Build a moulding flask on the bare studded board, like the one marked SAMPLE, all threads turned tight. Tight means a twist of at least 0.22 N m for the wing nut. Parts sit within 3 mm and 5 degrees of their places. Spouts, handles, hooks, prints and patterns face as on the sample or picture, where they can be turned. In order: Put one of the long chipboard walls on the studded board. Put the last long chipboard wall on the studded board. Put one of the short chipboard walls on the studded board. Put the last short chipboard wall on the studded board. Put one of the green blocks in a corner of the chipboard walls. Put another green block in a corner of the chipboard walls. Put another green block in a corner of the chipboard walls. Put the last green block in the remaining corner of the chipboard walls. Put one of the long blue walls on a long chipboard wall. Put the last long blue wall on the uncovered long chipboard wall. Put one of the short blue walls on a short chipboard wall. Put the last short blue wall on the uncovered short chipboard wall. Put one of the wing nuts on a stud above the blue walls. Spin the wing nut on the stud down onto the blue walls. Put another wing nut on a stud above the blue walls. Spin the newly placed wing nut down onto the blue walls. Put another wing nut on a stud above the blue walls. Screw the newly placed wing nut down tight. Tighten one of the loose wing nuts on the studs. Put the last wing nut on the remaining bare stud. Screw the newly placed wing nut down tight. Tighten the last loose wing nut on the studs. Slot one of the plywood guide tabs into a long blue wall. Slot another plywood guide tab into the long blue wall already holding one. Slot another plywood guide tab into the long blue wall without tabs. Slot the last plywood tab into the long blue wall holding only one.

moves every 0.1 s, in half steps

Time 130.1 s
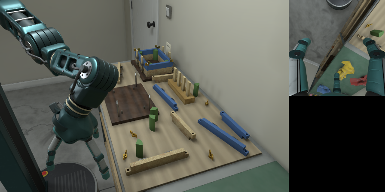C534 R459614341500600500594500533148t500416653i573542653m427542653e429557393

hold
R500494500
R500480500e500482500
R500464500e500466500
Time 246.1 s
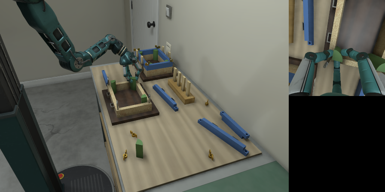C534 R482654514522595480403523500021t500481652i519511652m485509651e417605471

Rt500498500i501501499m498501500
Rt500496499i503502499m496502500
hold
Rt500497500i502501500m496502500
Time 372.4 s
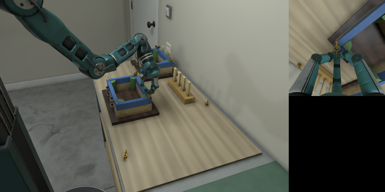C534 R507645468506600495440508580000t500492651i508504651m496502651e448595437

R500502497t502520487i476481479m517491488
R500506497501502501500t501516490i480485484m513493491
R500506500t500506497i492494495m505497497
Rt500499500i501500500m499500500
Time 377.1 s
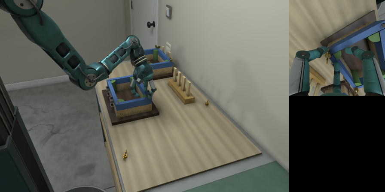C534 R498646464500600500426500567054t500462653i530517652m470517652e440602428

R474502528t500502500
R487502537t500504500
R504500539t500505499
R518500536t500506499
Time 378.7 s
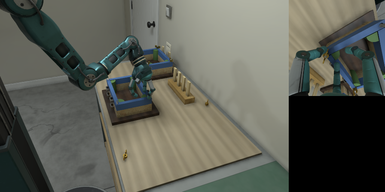C534 R497646464500600500426500567054t500461653i530517652m470517652e439602429

R484500535t500504499
R497500538t500506499
R513500536
R530500533t500505499
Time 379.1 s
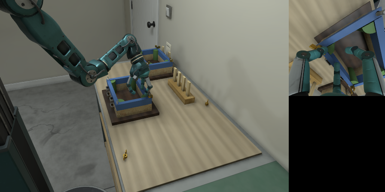C534 R494646471500600499426500567053t500464653i530517652m470517652e441600433

R538500518t500504499
R541500503t500501500
R538500486
R529502472t500497501
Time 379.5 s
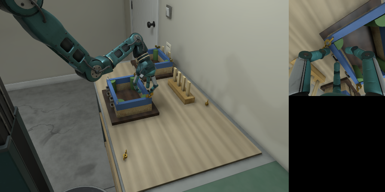C534 R502646473500600500426500567048t500471651i530517652m470517652e445597436

R513500463t500495501
R497500459t500494502
R483502465
R471502476t500496501
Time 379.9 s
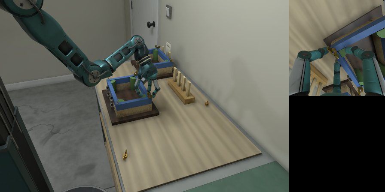C534 R502646465500600500426500567052t500466653i530517652m470517652e443600430

R463500490
R461500504
R468500520
R479500532t500503499
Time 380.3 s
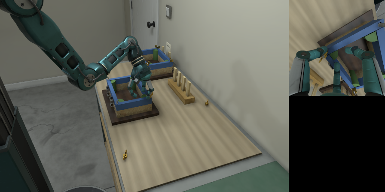C534 R495647465500600500426500567054t500462653i530517652m470517652e439602429

R493500540
R507500539t500505499
R524500533t500505499
R535500524501498501500
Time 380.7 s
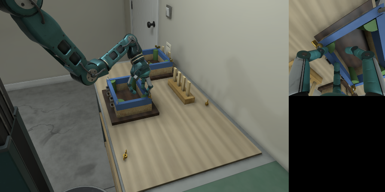C534 R495647472500600499426500567051t500466652i530517652m470517652e441599434

R541500508t500502500
R541500491
R532502475t500498501
R518502465t500496501
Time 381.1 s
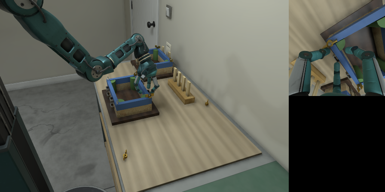C534 R503647472499600500425499567049t500470651i530517652m470517652e446597435

R503500465t500495501
R490500469t500495501
R485500478t500495501
R485498486
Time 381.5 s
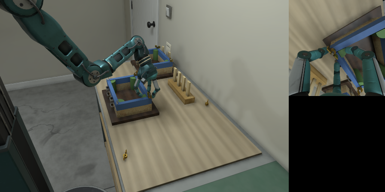C534 R502647466499600500425499566051t500466652i530517652m470517652e443600431

R490488493
R496480496
R499474499t500501500
R499474501t500502500
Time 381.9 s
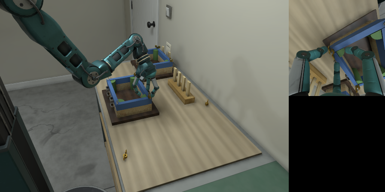C534 R501643464499600500425499566054t500463653i530517652m470517652e443600430

R499484501t500502499
Rt500502499
hold
hold
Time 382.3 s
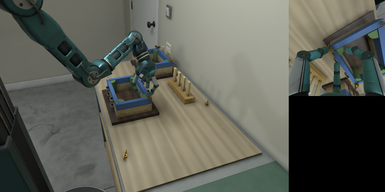C534 R501641464499600500425500566052t500465652i530517652m470517652e443600430

R495490482t500505500i495497500m504497500
R488486459t500511500i490494500m509495500
R480498436t500511500i490494500m510494500
R475512417t500512500i490494500m510494500
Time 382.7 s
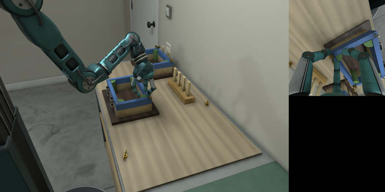C534 R497640454499600500425499566031t500476652i521512653m479512652e440603425

R471522408t500504499i495497498m505497498
R471528405499498499500t500513495i483490492m516491492
R471534405t500502500i498499500m502499500
R472536406t500507497i491495495m509495496
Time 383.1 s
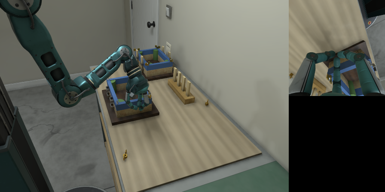C534 R491647433500600500425500566010t500485650i511506650m488507649e428609411

R472538406t500496503i506503504m495503504
R471538408t500502499i497498499m503498499
R472540409t500510495i488493493m511493493
R474540410t500497501i504503502m496502502
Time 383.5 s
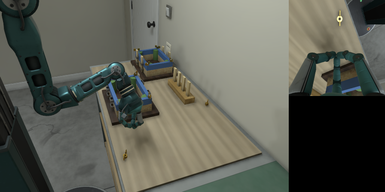C534 R485655413500600500425500566000t500490648i506503647m493504647e413610401

R475540417499498499500
R476536429
R482530446
R490524466
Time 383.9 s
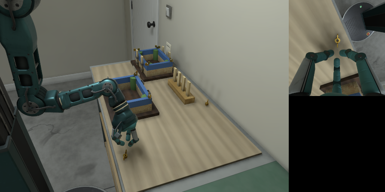C534 R480662400500600500424500565018t500482652i515509652m485509652e402609399

R495514485500500500500
R498504496
hold
hold
R500506500500498500500
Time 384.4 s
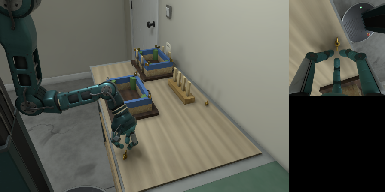C534 R480664398500600500424500565019t500482652i515509652m485509652e401609400

R499512499499496501500
R499518499
R500524500500498500500
R500526500
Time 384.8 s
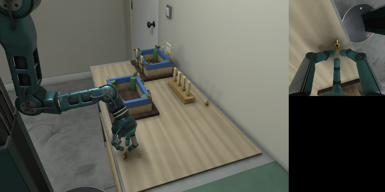C534 R479668397500600500423500563019t500482652i515509652m485509652e401609400

R500524500
R500518500
R500512500
R500506500
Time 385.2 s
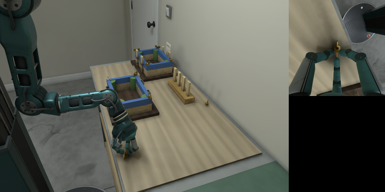C534 R479672397500600500423500563019t500482652i515509652m485509652e401609400

hold
hold
Rt500502500i498499500m502499500
Rt500504500i496498500m504498500
hold
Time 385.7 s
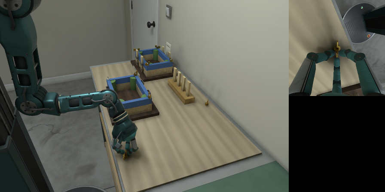C534 R479672397500600500423500563014t500485652i513507652m487508652e401609400

Rt500504500i496498500m504498500
Rt500504500i496498500m504498500
Rt500504500i496498500m504498500
Rt500504500i496497500m504498500
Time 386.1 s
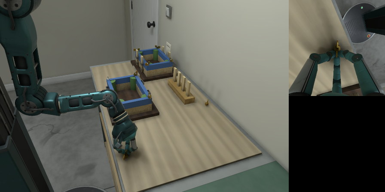C534 R479672397500600500423500563004t500489652i509505653m491505652e401609400

Rt500500501i499500500m504498500
Rt500499500m504498500
Rt500506497i492495495m507496496
Rt500517490i479488485m518490486
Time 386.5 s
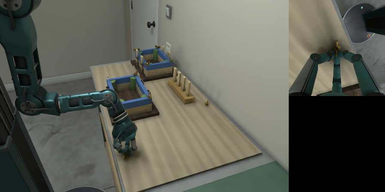C534 R479672397500600500423500563000t500490652i508505652m495503652e401609400

Rt500521488i473485480m524486480
Rm522488482
R500494500m520488483
R500488500m520488484
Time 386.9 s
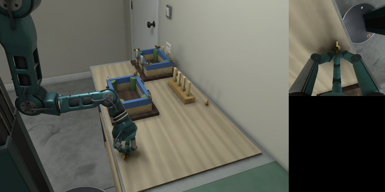C534 R479671397500600500423500563000t500491652i507504652m496502650e401609400

R500480500t500519488
R500470500
R500466500
R500466500
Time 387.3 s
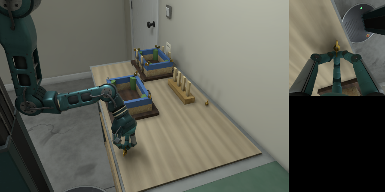C534 R479665397500600500423500563000t500491651i507504652m496502650e400609400

R500470500
R500476500
R500486500
hold
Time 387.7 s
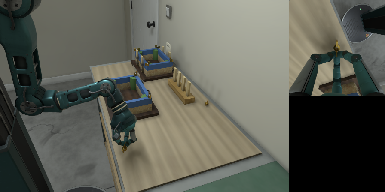C534 R479661397500600500423500563000t500491651i507504652m496502650e401609400

Rm519489485
hold
R501496501
R502478507498498496500
R506456517498496493500
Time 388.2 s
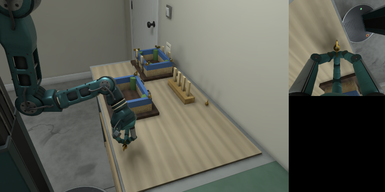C534 R480657398502600499422502562000t500491651i507504652m496502650e401609399

R516444539498494493500
R522442564500492492500
R523452584501492490500
R521462595502492491500t500521487i474484479m520488484
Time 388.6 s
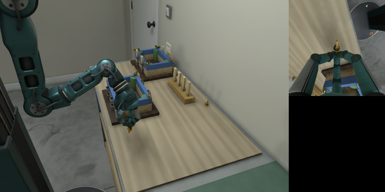C534 R484647411508600499419507558000t500491651i507504652m496502650e407610398

R513470601503492494500t500520488i475485480m519489486
R504478605504494496500
R494482606504494496500t500522486i472483477m522487483
R487484605504492498500t500525483i470482473m525486479
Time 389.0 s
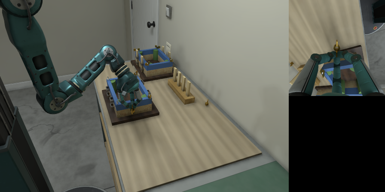C534 R485641437513599501416510554000t500491651i507504652m496502651e417610403

R480486604504492498500t500527481i467480469m527484475
R474488602506494500500i467480469
R467490600504494501500i467480469
R463492599504492501500i467480469m526485476
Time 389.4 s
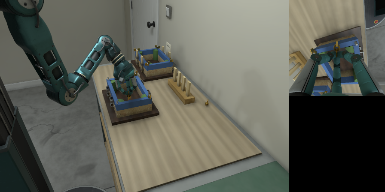C534 R479638459513599505414509550000t500492651i506504651m497502650e423609413

R457492599503492503500
R453492595500492503500
R449494594500492503500
R446496591499492504500t500525483i469481472m524486480
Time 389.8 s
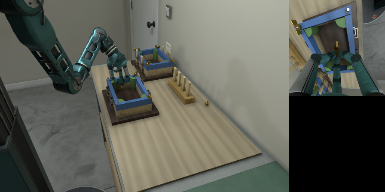C534 R470637478512599505411508545000t500492651i506504651m497502650e425606426

R443498591497490506500t500521487i474484479m519489486
R441498590496490504500t500523484i471482474m522487482
R440500589493490505500t500526482i468481471m525485478
R438502587489488506500t500527480i467480468m526485476
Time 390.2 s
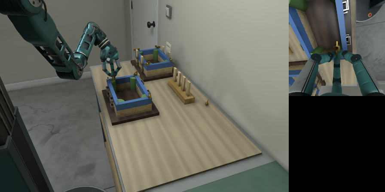C534 R455637501508600501407507537000t500492651i507504651m497502650e423600442

R442506580486488506500t500527481i467480469
R451510571485488505500i467480469m526485477
R469518545489490503500i467480468
R485520519493494502500
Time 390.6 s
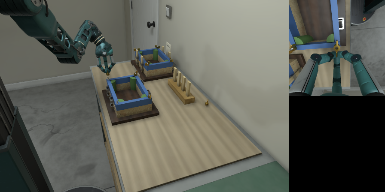C534 R446640514505599491405508529000t500492651i507504651m497502650e420589458

R497514503
Rt500525483i469481472m523486481
Rt500520488i475484480m516490488
Ri475484480
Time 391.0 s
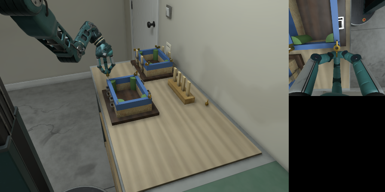C534 R446641514505599491404508528000t500491651i507504652m496502651e420589459

Ri475484480
R499504501500500503500i475484479
R499508501i475484479
R500508500i475484479
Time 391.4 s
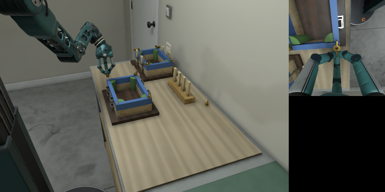C534 R446642514504599491404507528000t500491651i507504652m496502651e421588459

R500508497i475484479
R499508499i475484479
R500510500t500520487i475484479
R500510500i475484479
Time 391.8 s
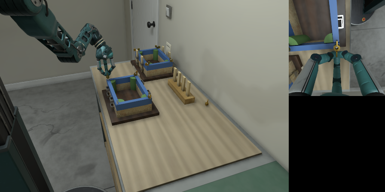C534 R446644514504599491404507528000t500491651i507504652m496502651e420589458

R500510500i475484479
R500508500i475484479
Ri475484479m516490488
Ri475484479
Ri475483479
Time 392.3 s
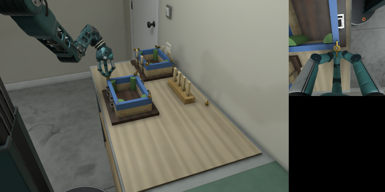C534 R446646514504599491404507528000t500491651i507504652m496502651e420589458

R501498499501500501500i475483479
R501500499503500503500i475483479
R501502499503500503500t500516491i480487485m512493492
Rt500506498i493495496m504497498
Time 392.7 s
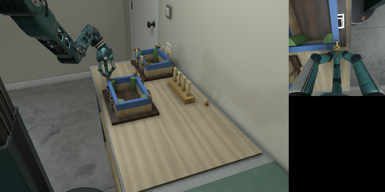C534 R446646514503600492404505528000t500491651i507504652m496502651e421589457

Rt500499500i501500500m499500500
hold
Rt500499499i501501499m499501499
Rt500498499i501501499m498501499
Rt500495500i505503500m493504500
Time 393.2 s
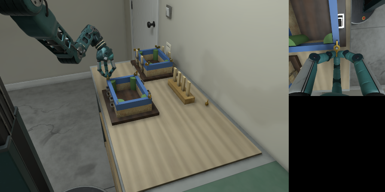C534 R446646514503600492404505528003t500488652i509505652m494503651e421589457

Rt500492500i508504500m491505501
Rt500495501i506503501
Rm495503501
hold
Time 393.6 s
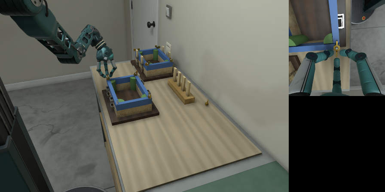C534 R446646514503600492404505528019t500481652i516509652m485509652e421589457

Rm499501501
hold
hold
R501500496501496501500t500497500i502501500m498501500
R501498493503494503500t500498500
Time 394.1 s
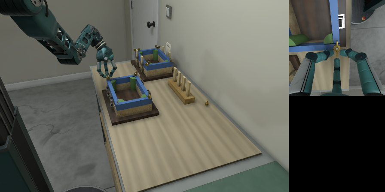C534 R446646513502600493404504527022t500480653i517510653m483510653e421590457

R502500491503492503500t500495500i504502500m496503500
R501500490503490500500t500498500i502501500m498501500
R500500492503490500500t500495500i505503500m495503500
R498500490504492501500t500498500i502501500m498501500
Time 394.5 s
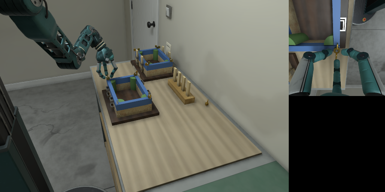C534 R446646512502600496402502520031t500476653i521512653m479512652e421593453

R498498490503492503500t500495500i505503500m495503500
R497500489503490503500t500498500i502501500m498501500
R495500487504490501500t500494500i506503500m494503500
R495500487503492500500t500498500i502501500m498501500
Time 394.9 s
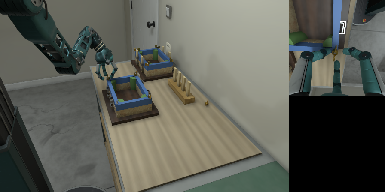C534 R445646509501600499401501513041t500471653i525514653m475514653e420597448

R494498489503492500500t500494500i506503500m494503500
R492498488503492503500
R489500482501494501500
R486500479
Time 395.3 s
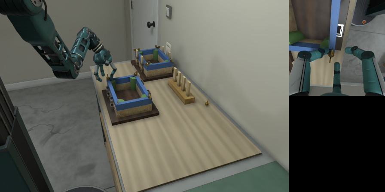C534 R443645506500600500400500508051t500466653i529517653m471517653e419599443

R477500481
R467500489
R462502500
R464502513
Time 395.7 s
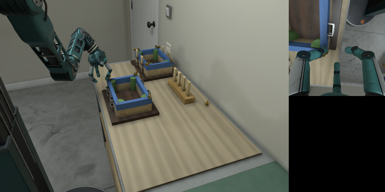C534 R438646504500600500400500508053t500463653i530517653m470517653e417601441

R473500527t500503499
R486500536t500504499
R502500540
R516498536t500503499
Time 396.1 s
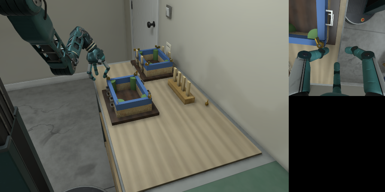C534 R435646511500600500400500509050t500468652i530517653m470517653e416597447

R529500527
R539502514
R541502497
R536500482t500496501
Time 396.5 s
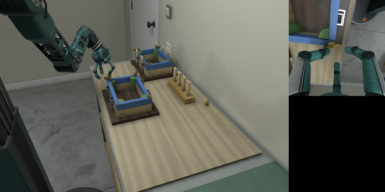C534 R442646513500600500400500508049t500470651i530517653m470517653e419596450

R523500469
R510500463t500495502
R496502461
R480502465t500497501
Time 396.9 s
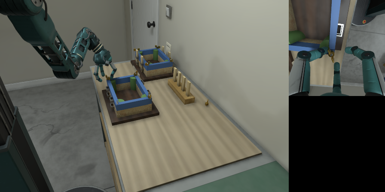C534 R443646506500600500400500508053t500464653i530517653m470517653e419600443

R468500479
R461500492
R463500507
R468500523t500503499
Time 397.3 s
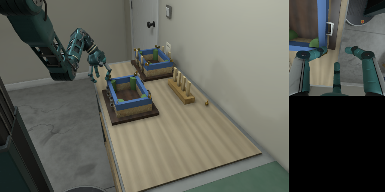C534 R436646505500600500400500508055t500461654i530517653m470517653e417601441

R480500533t500505499
R492500539
R510500539t500504499
R524500536t500503499
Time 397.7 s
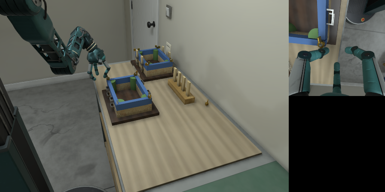C534 R435646512500600500400500509050t500468652i530517653m470517653e416597448

R536500523
R541500505t500498501
R538500489t500496501
R530502473t500495501
